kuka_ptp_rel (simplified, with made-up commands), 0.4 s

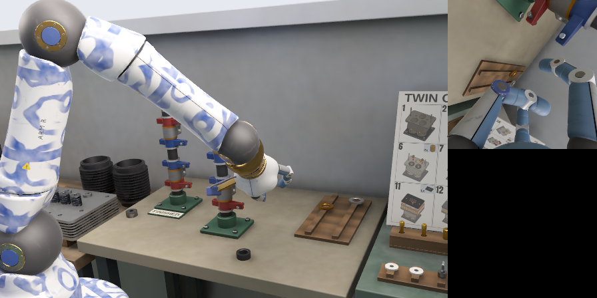R joints 49 13 16 123 69 42 -114, 525 -116 895, 67 36 -65, 59 28 76, 50, tips 0 28 102, 31 17 147, -31 18 147. Torso joints 380. Base. Camera -173 -727 1268, 66 69 -28, 70 -71 -9

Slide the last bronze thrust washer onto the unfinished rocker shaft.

PTP_REL {A1 -4.96, A2 16.30, A3 0.24, A4 -19.10, A5 -11.53, A6 -1.64, A7 8.47}
GRIP(49.9)
